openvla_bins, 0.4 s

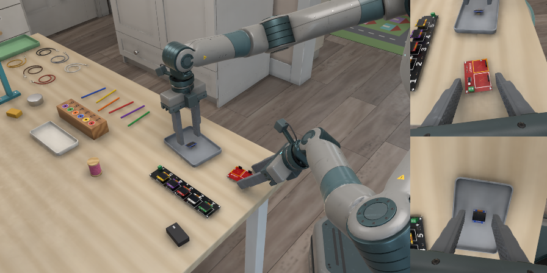R -49 -2 1257, 8 81 58, 78 -41 47, 51. L 122 108 1142, -52 32 79, 60 -52 61, 64. Camera 1581, -4 -78 -62

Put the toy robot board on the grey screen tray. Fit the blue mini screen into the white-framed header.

128 128 128 128 128 128 102 128 127 128 135 121 137 128
